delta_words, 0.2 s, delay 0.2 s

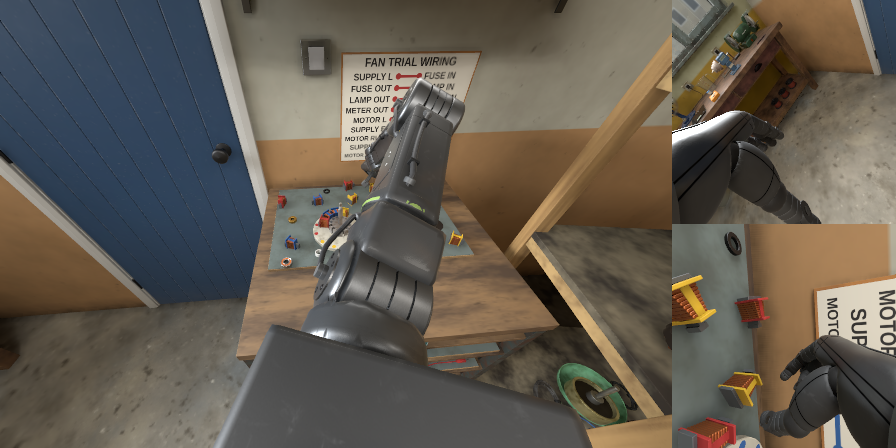R 147 473 759, 48 82 32, -55 0 83, 25, tips 13 14 104, 12 65 105, 6 37 63, -8 34 55, -18 33 50. L -505 340 -221, 0 100 0, 97 0 -26, 81, tips 13 10 103, 18 -89 104, 3 -90 105, -11 -90 102, -24 -88 86. Base. Head -75 43. Camera 1406, 0 68 73, 100 0 0

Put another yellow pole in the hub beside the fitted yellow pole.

R left 1 down 18 near 1 cw 2t500500500i500500500m500500500r500500500l500500500 L right 0 tipaway 0 B500500500 E500500
